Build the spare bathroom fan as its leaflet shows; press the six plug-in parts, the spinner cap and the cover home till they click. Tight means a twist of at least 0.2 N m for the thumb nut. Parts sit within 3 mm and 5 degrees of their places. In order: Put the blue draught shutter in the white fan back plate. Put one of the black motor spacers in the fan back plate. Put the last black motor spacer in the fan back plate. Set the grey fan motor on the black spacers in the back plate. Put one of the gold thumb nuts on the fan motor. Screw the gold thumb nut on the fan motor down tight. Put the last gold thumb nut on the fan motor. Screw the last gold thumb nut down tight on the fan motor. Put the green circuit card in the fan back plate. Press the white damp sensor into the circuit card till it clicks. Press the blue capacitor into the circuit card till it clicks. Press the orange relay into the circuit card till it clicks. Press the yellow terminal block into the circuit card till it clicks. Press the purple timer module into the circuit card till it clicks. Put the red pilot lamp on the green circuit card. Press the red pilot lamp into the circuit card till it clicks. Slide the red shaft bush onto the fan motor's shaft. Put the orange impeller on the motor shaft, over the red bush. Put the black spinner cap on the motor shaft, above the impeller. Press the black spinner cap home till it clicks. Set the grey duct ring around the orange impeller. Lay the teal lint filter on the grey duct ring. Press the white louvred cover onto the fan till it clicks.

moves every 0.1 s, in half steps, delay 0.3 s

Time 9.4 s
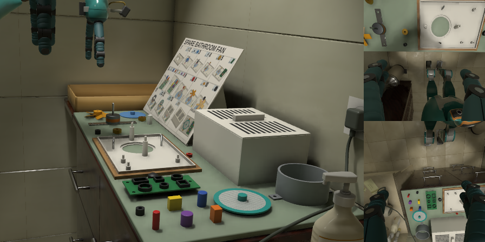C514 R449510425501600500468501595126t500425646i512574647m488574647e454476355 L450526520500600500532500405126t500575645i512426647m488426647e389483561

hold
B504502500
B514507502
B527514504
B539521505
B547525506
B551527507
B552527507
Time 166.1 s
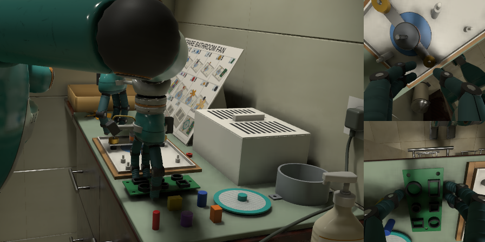C514 R491578449501600500463500593074t500454645i512545647m488545647e492504376 L461565515501600500470500405030t500524645i512478646m488477646e437504589

L540506604502474501500
L545512602502476501500e450492527
L546514600502476501500
L547516599500476500500
L547518599500476500500
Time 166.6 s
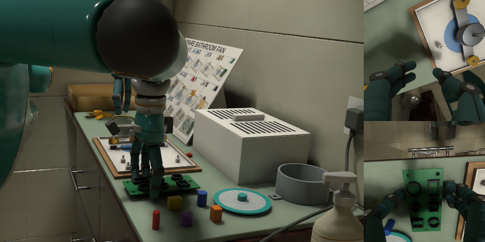C514 R491578449501600500463500593074t500454645i512545647m488545647e492504376 L466563543500600499497499400029t500524645i512478646m488477646e418501602

L548514597501476498500
L544514592503478499500
L534512573503482499500
L523508548501488498500
L513504526501494498500
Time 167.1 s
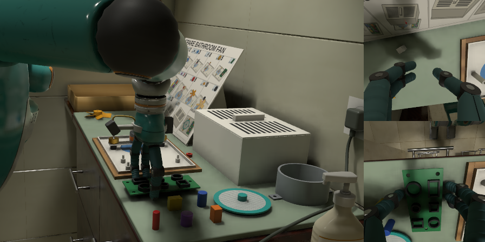C514 R491578449501600500463501593074t500454645i512545647m488545647e492504376 L479567569500600499519499402029t500524645i512478646m488477646e413503605

hold
hold
hold
hold
Rt500504500i500496500m500496500
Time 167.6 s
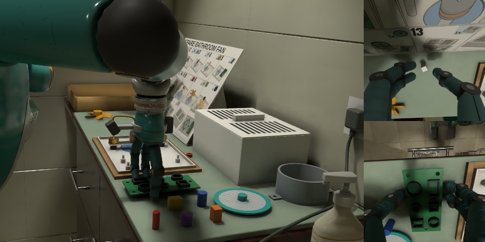C514 R491578449501600500463501593074t500454645i512545647m488545647e492504376 L483568578500600499527499404029t500524645i512478646m488477646e413504605

Rt500505500i500495500m500495500
Rt500505500
Rt500505500i500495500m500495500
Rt500505500i500495500m500495500
Rt500499500i500499500m500495500
Rt500504500i500497500m500497500
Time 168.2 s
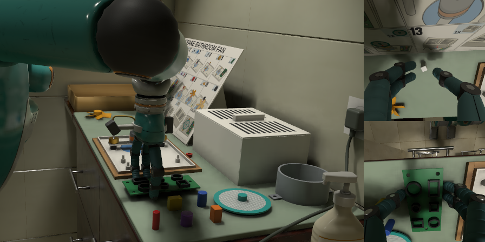C514 R491578449501600500463501593064t500459646i512540647m488540647e492504376 L483568578501600500527499404029t500524645i512478646m488477646e413504605

Rt500509499i500494499m500494499
Rt500515498i500491499m500492499
R500498500
R500494500t500514498i500490499m500490499
R501474503
R498456511
R492454542
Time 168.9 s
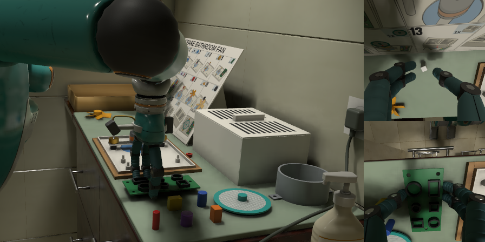C514 R491578449501600500463501593061t500460645i512539647m488539647e492503376 L483568578501600500527499404029t500524645i512478646m488477646e413504605

R484466576
R481482597499500502500
R479494601e544516608
R478500598e535514608
R480506590e525516597
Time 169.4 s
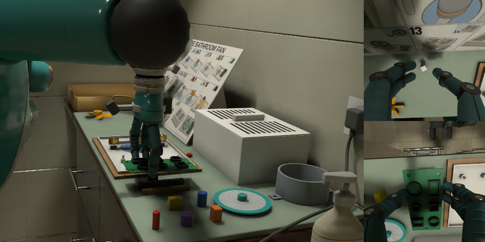C514 R488568463500600500464501593061t500461645i512539647m488539647e499503389 L483568578501600500527499404029t500524645i512478646m488477646e413504605

R487520559
R494528527
R498522508
hold
hold
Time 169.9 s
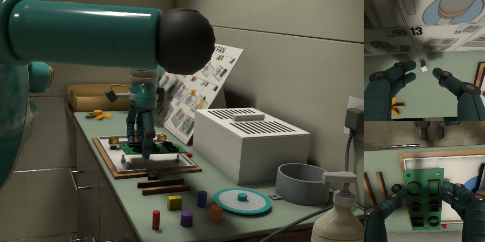C514 R484571481500600499464501593061t500461645i512539647m488539647e505508410 L483568578501600500527499404029t500524645i512478646m488477646e413504605

hold
R500502500502500497500
R498504499504500493500
R498506499
R500506500502500497500
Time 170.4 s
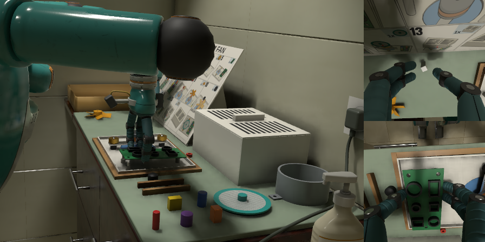C514 R484573482502600500464500593061t500461645i512539647m488539647e504509410 L483568578501600500527499404029t500524645i512478646m488477646e413504605

R500506500
R500506500
R500508500
R500508500
R500506500
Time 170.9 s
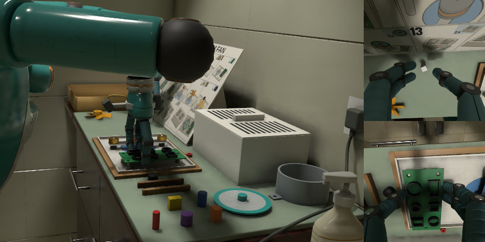C514 R484575482504600502464500593061t500461645i512539647m488539647e504510410 L483568578501600499527499404029t500524645i512478646m488477646e413504605

hold
hold
hold
Rt500507499i500495499m500495499 L500516500500498500500t500499500i500501500
Rt500499500i500499500m500499500 L500530500t500492498i500506499m500505499
Rt500498500i500501500m500501500 L499536502500498500500t500497500i500503500m500503500
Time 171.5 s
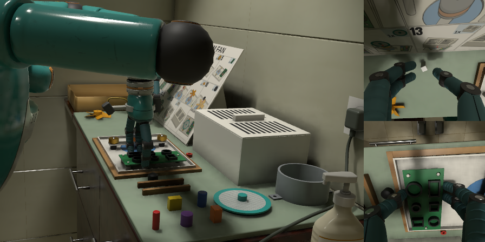C514 R484576482504600502464500593061t500461645i512539647m488539647e504510410 L483568578501600499527499404029t500524645i512478646m488477646e413504605

Rt500497500i500502500m500502500 L500530500t500493498i500505499m500505499
Rt500495500i500504500m500504500 L500518500t500484494i500513496m500512496
R500496500t500492500i500505500m500505500 Lt500498500i500502500m500501500
R499476497500496500500t500491500i500504500 L500500500t500505502i500497501m500498501
R498456496500486500500t500491500 Lt500511504m500495503
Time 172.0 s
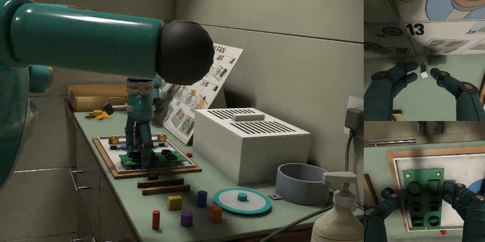C514 R484576482504600502464500593064t500460645i512541647m488541647e504510410 L483575578501600499528499404014t500515643i512484645m488483645e413507605

R491460492500464500500t500498500m500501500 Lt500506502
R486480485499444502500 Lm500499501
R482492483499434502500t500502500
R482498483499430502500
R482500483499430502500e497492485
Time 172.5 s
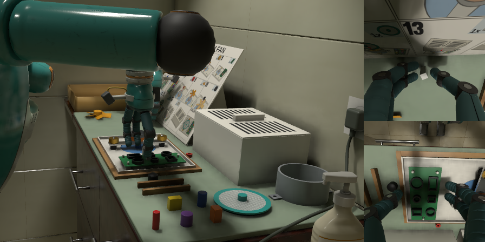C514 R483569480504600502447500585076t500452645i512545647m488545647e504506408 L483575578501600499528499404022t500520645i512482646m488481647e413507605

R482500483500430500500e496490486
R482500483500432500500
R483502481500432500500
R483500481498430499500
R482500483498430499500
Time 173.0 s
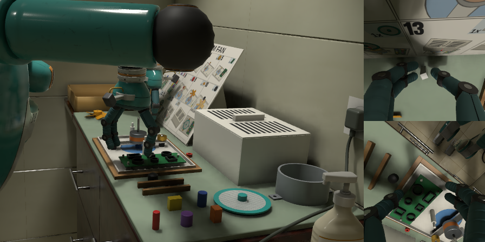C514 R478569475501600502405500530075t500454645i512545647m488545647e503504404 L483575578501600499528499404022t500520645i512481646m488481647e413507605

R482500483497430501500
R480500482498430499500
R480500482498430499500
R482500483500430500500
R482500483500432500500
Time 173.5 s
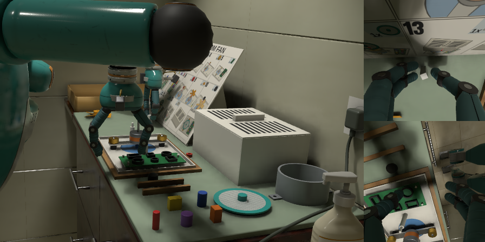C514 R473569470500600501406500467075t500454645i512545647m488545647e503504402 L483575578501600499528499404022t500520645i512481646m488481647e413507605

R484502484498436499500e500492496
R486510488498452499500
R492516493500472500500
R496514495500486500500
R499506497
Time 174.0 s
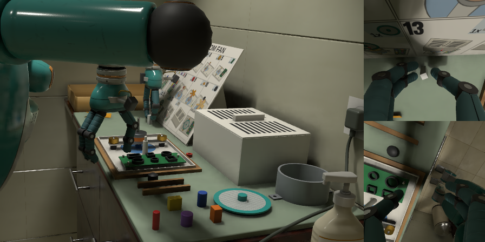C514 R469569466500600499437500422075t500454645i512545647m488545647e503504400 L483575578501600499528499404022t500520645i512481646m488481647e413507605

hold
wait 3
L500502500
hold
hold
hold
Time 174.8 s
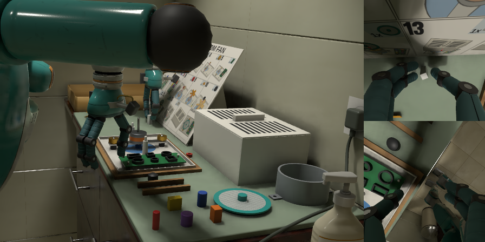C514 R468571465500600499445500417075t500454645i512545647m488545647e503505400 L483576578501600499528499404022t500520645i512481646m488481647e413507605

Rt500492500i500508500m500508500 Lt500495500i500504501m500506500
Rt500483500i500517500m500517500
Rt500483500i500517500m500517500 Lt500495500i500505500m500506500
Rt500489500 Lt500495500i500506500m500506500
Lt500495500i500506500m500506500
Lt500495500i500506500m500506500
Lt500500499i500506499m500501499
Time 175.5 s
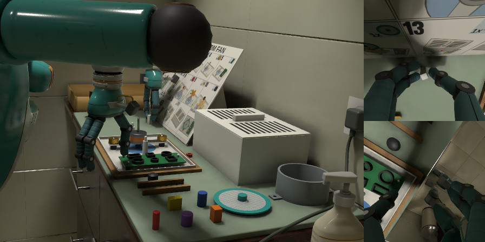C514 R468571466500600499445500417105t500438645i512561647m488561647e503505400 L483576578501600499528499404012t500515645i512485647m488486647e413507605

Lt500501500i500506500
Lt500494497i500504498m500507497
Lt500487495i500506496m500511496
Lt500483493i500509495m500514495
Lm500515494
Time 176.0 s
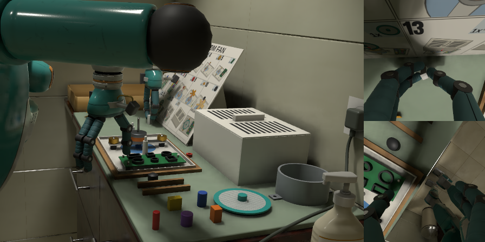C514 R468571466500600499445500417110t500436645i512563647m488563647e503505400 L483576578501600499528499404004t500513646i512494647m488489647e413507605

L500488496t500488494i500504498m500517493
L501466487500502500500t500489495
L504458461500504500500
L508466426499508502500e534484485
L509478401499512502500
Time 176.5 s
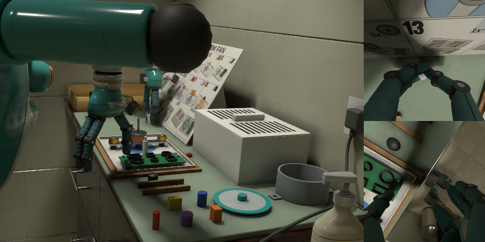C514 R468571466500600499445500417110t500436645i512563647m488563647e503505400 L483573577501600499527499404000t500508644i512500643m488488648e413506605

L510482395500512500500
R502502501 L510482390500512500500
R502510501501500498500 L510484390500514500500
R503516499 L510484390500514500500
R501516498 L509484392500512500500
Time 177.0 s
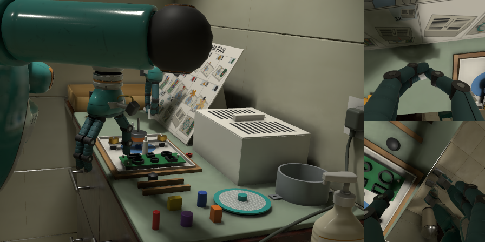C514 R468571466500600499445500417110t500436645i512563647m488563647e503505400 L485566552500600499518499402000t500508644i512500643m488488648e425504598

R500514500 L510484390499512502500
R499512502 L509484392497512501500
R500510500 L509484392498514499500
L509484392500514500500m500518492e555488425
L510486390500512500500e554486418
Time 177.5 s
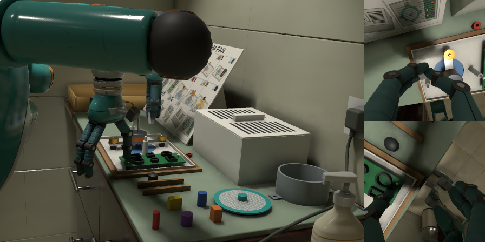C514 R468575466501600500445500417110t500436645i512563647m488563647e503508400 L487562526500600499507500400000t500508644i512500643m488488648e443504584

L510486390498512499500
L507502403498512499500
L506522421500510500500
L503542446500506500500
Rt500502501 L503548474
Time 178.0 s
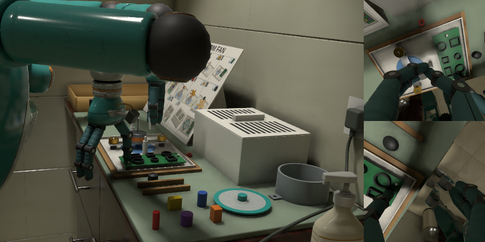C514 R468575465502600501445502417111t500435645i512563647m488563647e503508400 L490559495500600499494499400000t500508644i512500643m488488648e456502562

L502536497
L499518502
hold
L500500500
hold
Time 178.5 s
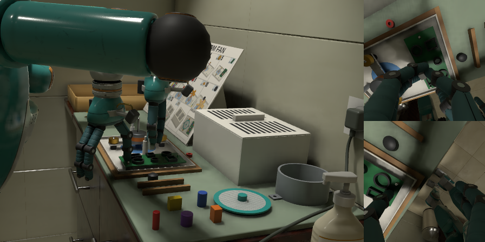C514 R468575466502600501445502417111t500435645i512563647m488563647e503508400 L490568488500600499492499400000t500508644i512500643m488488648e458508556

L500500500502504501500t500490496m500519492
L501500498505508503500
Rt500502501 L501502498509512505500
L502502497510514506500
L499502497510514506500
Rt500503500 L499502497507512504500
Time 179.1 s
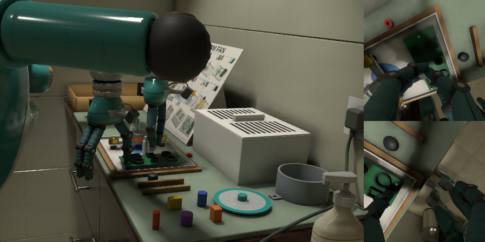C514 R468575466502600501445502417111t500435646i512563647m488563647e503508400 L490568488498600503486502401000t500509645i512500643m488489648e459507554

L501502498505508503500
L500500500
hold
L500500500
hold
